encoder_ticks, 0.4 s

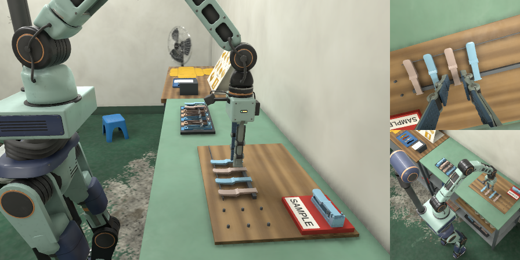R joints 9 45 0 95 0 40 -11, 550 -89 64, 0 0 -100, -2 100 0, 29. Torso joints 439. Base. Camera 394 -793 435, 5 93 -38, 100 -5 0
2154,2563,2043,3131,2051,2500,1924,29,439,0,0,2048

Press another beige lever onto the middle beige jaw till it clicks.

2152,2573,2041,3133,2050,2487,1926,29,439,0,0,2048
